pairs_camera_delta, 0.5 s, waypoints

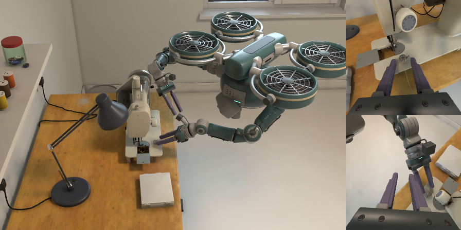R 21 -18 2059, 45 89 4, -73 40 -55, 28. L -58 119 2069, -83 29 48, 26 -57 78, 36. Camera 1396, 0 -81 -59

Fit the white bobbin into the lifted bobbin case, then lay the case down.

R: position x=+2 y=+1 z=+0 rotation rx=-0.1 ry=+0.2 rz=+0.0 | L: position x=+58 y=-20 z=-34 rotation rx=+0.0 ry=+0.1 rz=+0.0
